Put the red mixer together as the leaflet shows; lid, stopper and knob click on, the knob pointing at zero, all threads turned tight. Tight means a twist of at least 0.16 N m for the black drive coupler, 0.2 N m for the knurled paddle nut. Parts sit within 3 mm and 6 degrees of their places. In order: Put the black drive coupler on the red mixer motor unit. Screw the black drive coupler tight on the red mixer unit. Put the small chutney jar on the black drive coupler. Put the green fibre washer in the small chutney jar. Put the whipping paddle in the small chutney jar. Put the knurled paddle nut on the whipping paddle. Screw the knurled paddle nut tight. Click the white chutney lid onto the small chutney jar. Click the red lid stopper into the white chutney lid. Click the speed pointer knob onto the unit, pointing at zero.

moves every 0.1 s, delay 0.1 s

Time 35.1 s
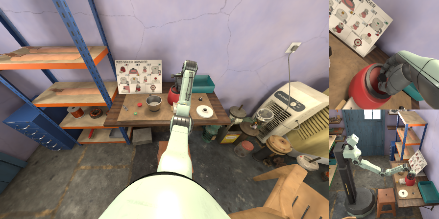C546 R525627432499600501498499600024t518534648i531577650m508576649r486548574e516612329 E500546

R498501501500541499500
R498501501500541499500t505510498r500501497
R498501501500541499500
R498501501500541499500r500501497
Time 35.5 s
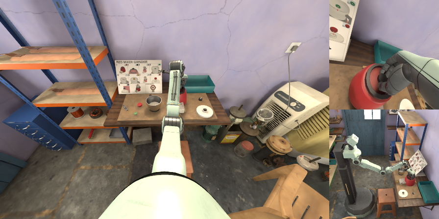C546 R525627432500600501556499583024t518534648i531577650m508576649r486550570e506614330 E500546

R499501502500539499500
R499500502500535498500t503506499i499497499m500498499
R498500502500529498500t501501500i500499500m500499500r500499501
R499500502500520499500t500499500i500501500m500501500
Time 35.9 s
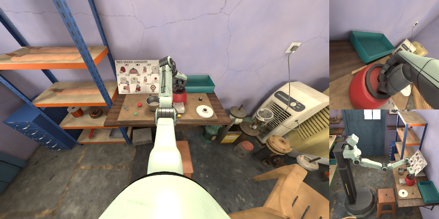C546 R525627432501600500591499540024t518533648i531577650m508576649r486550568e498603336 E500546

R499501501501510499500i500501500
R499501501501503499500t502499500i500502500m500501500
Ri500502500m500501500
Rt502496500i500504500m500504500
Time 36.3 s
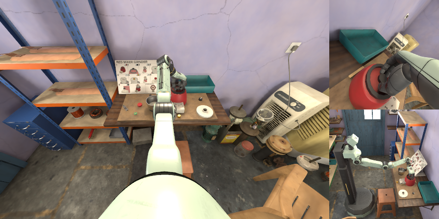C546 R525627433502600500596498528027t516532648i531579650m508578650r486549569e496597338 E500546

Rt503494500i500506500m500507500r500499505
Rt504494501i500504500r500499507
R500501500500497500500t503494501m500503500r500499507
R500501500500488500500r500500505
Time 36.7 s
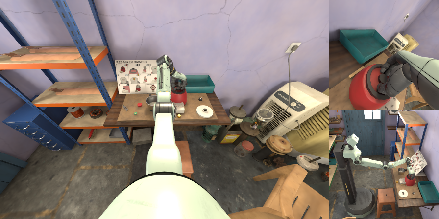C546 R524627433502600500596498529038t519527648i531584650m508585650r486548575e496597338 E500546

R500501500500478500500t501497500r500500503
R500501499500469500500r500500502
R501501499500464500500
R502501500500462500500t499503500r500500501
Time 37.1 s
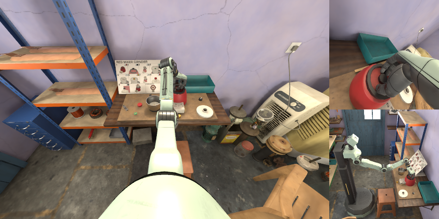C546 R524627432501600501578498562041t521525649i531584650m508584650r486548579e499607334 E500546

R501501500500460501500t498504500i499498500m500499500
R501501500500459501500t499508499i499497499m500497499r500501497
R501501500501459501500t500510498i499495499m500495499r500500496
R501501500501459501500t500506499i500498499m500498499
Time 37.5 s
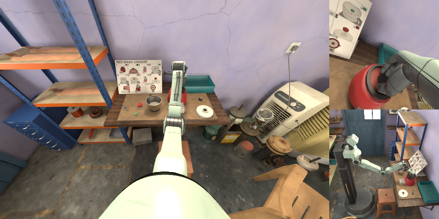C546 R525627433501600501528499596033t520530648i530581650m508582649r486549578e508614329 E500546

R502500500500460501500t499501500i500498500m500499500r500500497
R503500501500461501500t498495501i501505501m500504501r500500504
R503500501501464502500t497494501
R502500501501468502500t497494501m500504501
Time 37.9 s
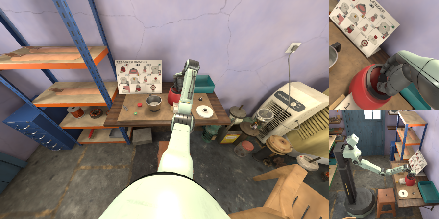C546 R525627433501600501468499595032t521530648i531582650m508581649r486548577e518609330 E500546

R501500500500471501500t499501501i500497500m500499501
R500500500500475501500t499505500i500495500m500496501
R500501500500481501500t500506500i500494500
Rt500507500i500495500m500495500
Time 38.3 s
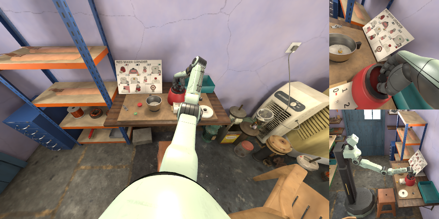C546 R525627433499600501432499574031t520530649i531580650m508580650r486548580e525595334 E500546

R501501501501500500500i500495500m500495500
R500501501500509500500t500502499i500498499m500499499
R500501500500517500500t500505498i499497499m500498499r500500499
R500501500500524500500t501509497i499496498m500497498r500500496
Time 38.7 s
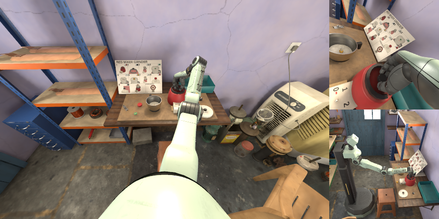C546 R525627433499600501436499577026t519532649i531578650m508577650r486548580e525594334 E500546

R500501500500529500500t502511498i499495499
R499501500501533500500i499494499m500496499r500500496
R499500500501537500500t502510498r500500497
R499501501500540500500r500500497
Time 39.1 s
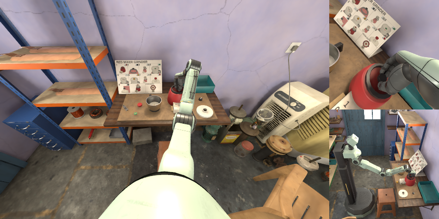C546 R525627432499600501477498597024t519534649i531578650m508577650r486548575e520609330 E500546

R499501501500541499500r500501497
R499501501500541499500r500501497
R499501501500541499500
R499501501500542499500t504510498r500501497
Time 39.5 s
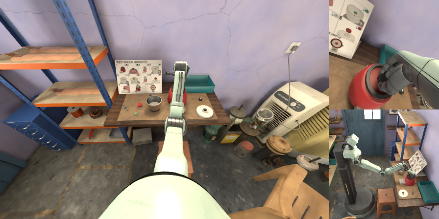C546 R525627432500600501538499592024t518534648i531577650m508577650r486549571e510615329 E500546

R499501501500541499500
R499501501500539498500
R499501502500536498500t504510498r500501498
R499501502500531499500t502506499i499497499m500498499r500501499
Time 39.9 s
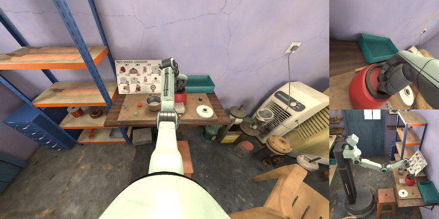C546 R525627432501600501584499554024t518534649i531577650m508577650r486550569e500608333 E500546

R499501502500524499500t500501500i500499500m500499500r500500501
R499501501500516499500t501499500i500501500m500501500
R499501501500507499500
R500501501500502499500t502499500i500502500m500501500
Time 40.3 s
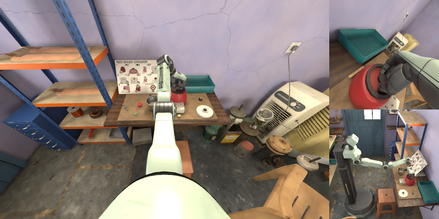C546 R524627432501600500597499526026t516533649i531578650m508578650r486550569e496596338 E500546

Rt502498500m500501500
Rt502495500i500505500m500505500
Rt504493501i500506500m500506500r500499504
Rt504493501r500499506
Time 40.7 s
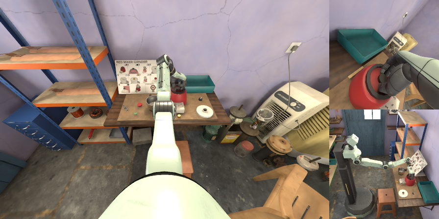C546 R525627433502600500597498525032t517530648i531581650m508581650r486550569e496595338 E500546

R499501500500496500500t504494501i500502500r500499507
R499501500500488500500t503496500r500499506
R500501500500479500500r500499504
R501501500500472500500
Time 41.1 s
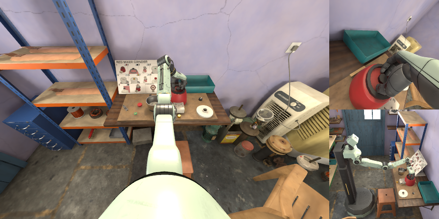C546 R524627433501600500593499538040t522525649i531584650m508584650r486549578e496599337 E500546

R501501499500467500500t499500500r500500501
R501501500501463500500t498502500
R501501500501460501500t498503500i500498500m500499500
R502501499500459501500t498506499i499497499m500497499r500500499
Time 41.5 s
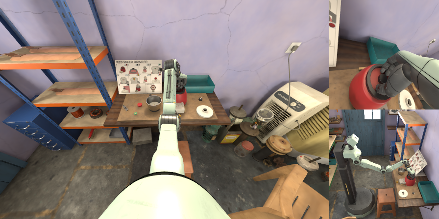C546 R524627433502600501561498579040t521525649i531584650m508584650r486548579e502612331 E500546

R502501500500459501500t499509499i499495499m500496499r500500496
R501501500500459501500t499507499i499498499m500498499
R501500500501459501500t499502500m500501500r500500496
R502500501501460501500t499495501i501504501m500504501r500500504
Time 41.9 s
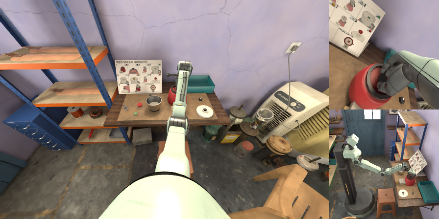C546 R524627432501600501502499600029t521533648i530580649m508580649r486548576e512614329 E500546

R502500501501462501500t498494501
R502500501500466502500t498495501
R501501500500469502500t498499501i500499500m500500501
R500501500500474501500t499505500i500495500m500496500
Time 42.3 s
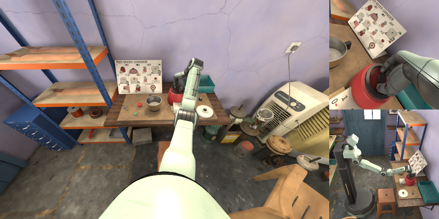C546 R525627433500600501449499586037t520527649i531584650m508583650r486548580e522604332 E500546

R500501501500480500500t499507500i500494500m500495500
R500501501501488501500t499507500i500494500m500494500
Rt500506500i500495500m500495500
R501501500500505500500t500504498i499498499m500500499r500500499
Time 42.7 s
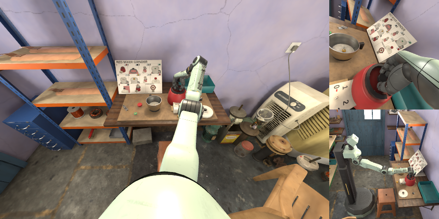C546 R525627433499600501429498570027t520532650i531578651m508578650r486548580e526591335 E500546

R500502500500514500500t500507497i499496498m500499498r500500497
R500501500500521500500t501511497i499494498m500497498r500500496
R500501500500526500500t502510498i499495499
R499500501500530500500r500500497
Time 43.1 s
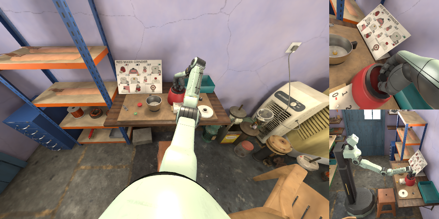C546 R525627432499600501448499585025t519534648i531578650m508578649r486549577e524600333 E500546

R499501501500535500500r500500497
R499501501501538500500r500500497
R499501500500540499500r500501497
R499501501500541499500t503510498r500501497
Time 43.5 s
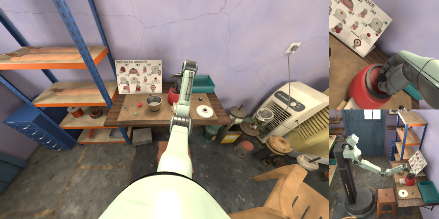C546 R525627432499600501499499600024t518534648i531578650m508577649r486549573e516612329 E500546

R499501501500541499500
R499501501500541499500r500501497
R499501501500541499500
R499501501500540498500
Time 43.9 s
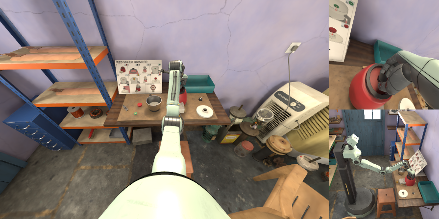C546 R525627432500600501558499581024t518534648i531577650m508577649r486550569e506614330 E500546

R499501502500538498500t504509498r500501498
R499501502500534499500t503507499i499496499r500501499
R499501501500527499500t501503500i500499500m500499500
R500501501500520499500t501500500i500501500m500501500r500499501
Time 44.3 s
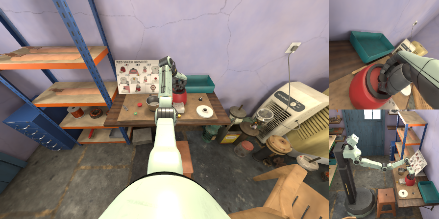C546 R525627433501600501592499540025t518534649i530577650m508577649r486551568e498603336 E500546

R499501501500511499500t501499500
R499501501i500501500m500501500
Rt502499500i500501500m500501500
Rt502496500i500504500m500503500
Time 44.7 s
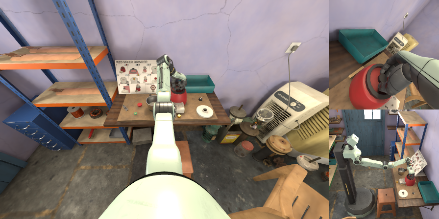C546 R524627433501600500596499527027t516532648i531579650m508579649r486550568e496596338 E500546

Rt503494500i500506500m500505500r500499503
Rt503494500r500499506
R500501500500499500500t503495500r500499507
R500501500500492500500t503496501r500499507
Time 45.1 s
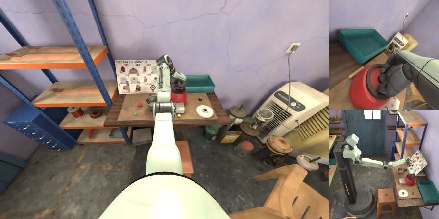C546 R524627433501600500596499527037t519528648i531584650m508584650r486549573e496596338 E500546

R501500500500483500500r500499505
R501501500500475500500r500500503
R500501500500469500500t499500500
R500501499500464500500i500499500r500500501
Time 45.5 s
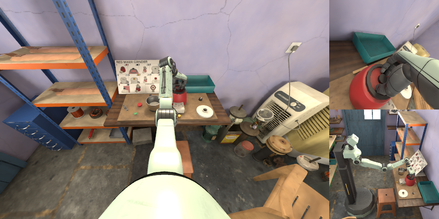C546 R524627433501600501584499554040t522525649i531585650m508584649r486548579e498605335 E500546

R501501499500461500500t498501500
R502501500500459500500t498501500
R502501500501459501500t498501500
R501501500501459501500t498501500
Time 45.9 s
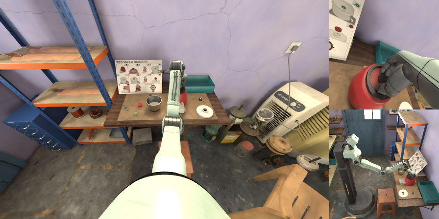C546 R525627433502600501538499592038t521527649i531584650m508584649r486548580e506614330 E500546

R501501500500459501500t498501500
R502501500500460501500
R502501500500461501500
R501501501500465502500
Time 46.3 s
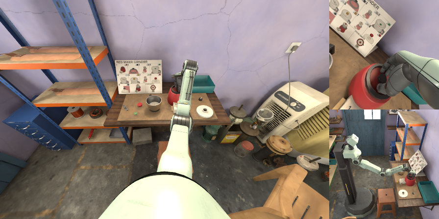C546 R525627432501600501477499597037t519528649i531584650m508584649r486548580e517611329 E500546

R501501501500469502500m500501501
R500501500501472501500t501503500i500496500m500499501
R500501500501478501500t501505500i500494500m500496501
R500501501500485501500t500505500i500494500m500495500
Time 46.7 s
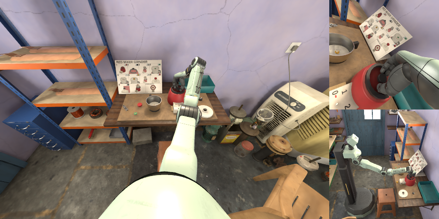C546 R525627433500600501436499577035t520529649i531582650m508583650r486548580e524598333 E500546

R500501501500492500500t499505500i500494500m500494500
R500501500500501500500t499505500i500499500m500495500
R500501500500512501500t499502499i500498499m500499499
R500501500500520500500t501506498i499496498m500499498r500500498
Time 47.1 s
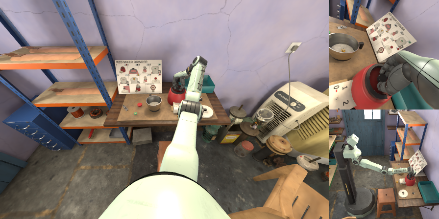C546 R525627433499600501432499573026t519533649i531578651m508577651r486548580e526592335 E500546

R500501500500526500500t502509497i499494498m500497498r500500496
R500501500500529500500t503509498m500496499
R499500500500532500500i499494499r500500496
R499500500500537500500r500500497
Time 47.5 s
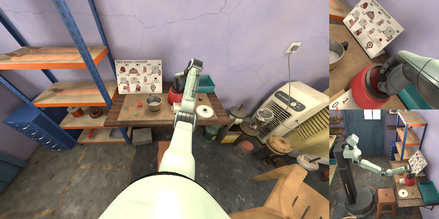C546 R525627432499600501466499594024t519534648i531577650m508577649r487548576e521606331 E500546

R499500500500540499500r500500497
R499501500500541499500r500501497
R499501501500541499500
R499501501500541499500t503509498r500501497
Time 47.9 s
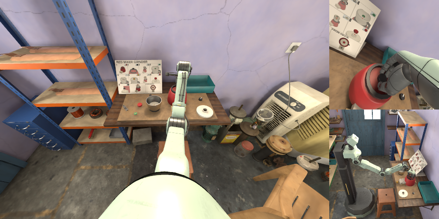C546 R525627432500600501526499597024t519533648i531577650m508576649r486549572e512615329 E500546

R498501501500541499500
R498501501500540499500r500501497
R499500501500539499500
R499500501500537498500t503507499i499496499m500498499r500501499
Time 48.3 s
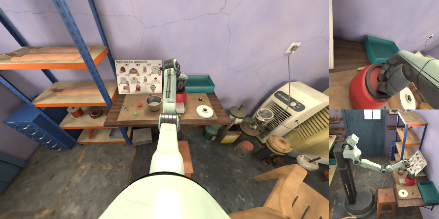C546 R525627432500600501577499564024t519533648i531577650m508576649r486550569e502611332 E500546

R499500501500530498500t501502500i500499500m500499500r500500501
R499500501500521499500t500499500i500501500m500501500r500499502
R499501501500511499500r500499501
Rt501499500i500501500m500501500
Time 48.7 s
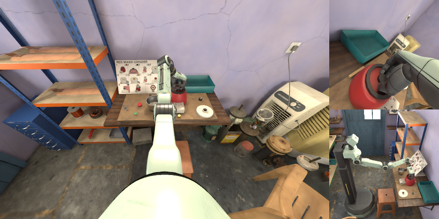C546 R525627432501600501596498529027t517532648i531577650m508578650r486550569e496598337 E500546

R499501501500501500500i500502500m500501500
Rt502496500i500504500m500504500
Rt502494501i500506500m500506500r500499504
Rt503493501m500506500r500499507
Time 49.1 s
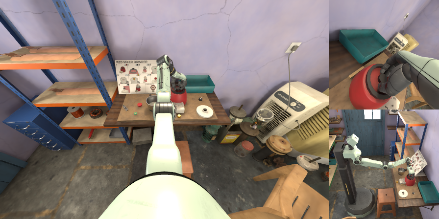C546 R524627433501600501596498528031t518531648i531581650m508580650r486549569e496597338 E500546

R500500500500498500500t502494501m500503500r500499507
R500501500500490500500t502495500r500500506
R501501500500480500500
R501501499500471500500
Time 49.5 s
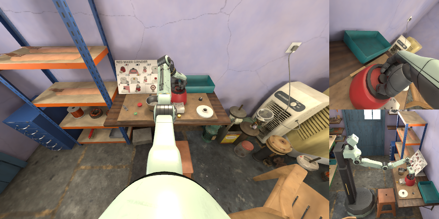C546 R524627433501600501592499538041t521525649i531584650m508585650r487548578e496599337 E500546

R501501500500465500500t499501500r500500501
R501501500500462500500t499503500i499498499m500499500
R501501500500460500500t499507499i499496499m500497499r500500499
R501501500500459501500t499510499i499495499m500496499r500500496
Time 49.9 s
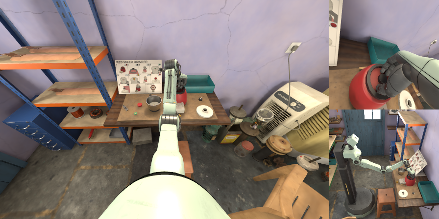C546 R524627433502600501560498580039t521526649i531583650m508583649r487548579e502612331 E500546

R502501500500458501500t499509498m500496499
R502500500501459501500t499498501i501503501m500503501r500500502
R502500500501460501500t498495501
R502500501500460501500t498494501
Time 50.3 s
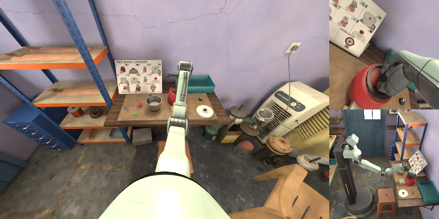C546 R525627432501600501501499600031t521531648i531582650m508582649r487548578e513614329 E500546

R502500501500463502500t498495501
R501500500500467502500t499498501m500502501
R500501500500470501500t500503500i500497500m500500501
R500501501501474501500t500507499i500494499m500496500
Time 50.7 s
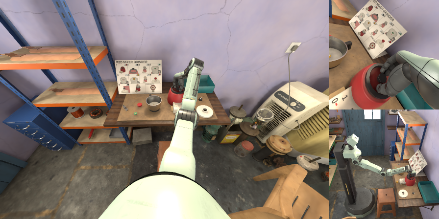C546 R525627433500600501448499586038t519526649i531584650m508584650r487548580e522604332 E500546

R500501501500480501500t500507500i500493500m500495500
R500501500500489501500i500494500m500495500
R501500500500498501500t500504500i499500500m500495500
R501501500500509500500t500503499i499498499m500499499
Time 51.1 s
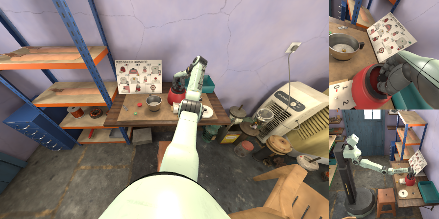C546 R525627433499600501429499570027t520532649i531578651m508578650r487548580e526591335 E500546

R500501500500518500500t500506498i499496499m500499499r500500498
R500501500500525500500t501509497i499493498m500497498r500500496
R500501500501529500500
R499500500501531500500t502509498i499493498m500496499r500500496
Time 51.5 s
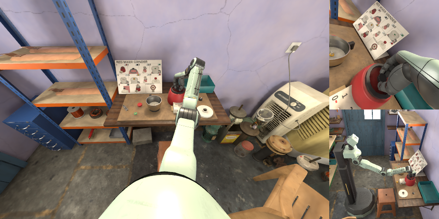C546 R525627432499600501453499588025t519534648i531578650m508577649r487548577e523602332 E500546

R499500500500535500500r500500497
R499501501500539499500r500500497
R499501501500540499500t503510498r500501497
R499501500500540499500
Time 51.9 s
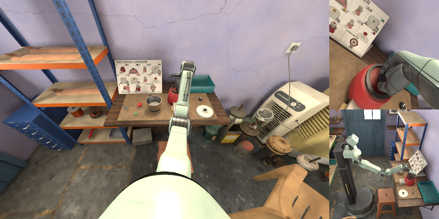C546 R525627432499600502499498600024t518533648i531577650m508576649r487548573e515613329 E500546

R499501501500541499500r500501497
R499501501500541499500
R499501501500541499500r500501497
R498501501500540499500
